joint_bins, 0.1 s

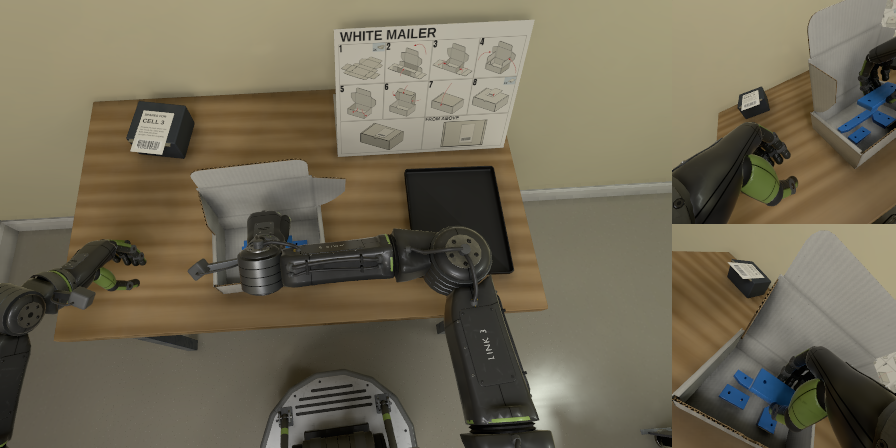R joints 86 3 -88 93 49 -91 88, 488 92 126, 0 0 -100, 100 0 0, 29, tips 16 23 124, 21 67 126, 4 67 125, -13 67 122, -28 63 109. L joints 21 70 -8 107 85 -67 16, 460 344 141, -5 -33 -94, -99 17 -1, 26, tips 15 -26 124, 21 -67 125, 4 -67 126, -12 -67 121, -27 -70 109. Torso joints 424. Base. Camera 208 -12 938, 35 -5 -93, -13 -99 0

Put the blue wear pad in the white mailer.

125 128 126 128 125 130 129 38 128 128 128 128 128 128 128 128 128 128 128 128 128 128 128 128 128 128 128 128 128 128 70 128 128 128 128 128 128 128 128 128 128 128 128 128 128 128 128 128 128 128
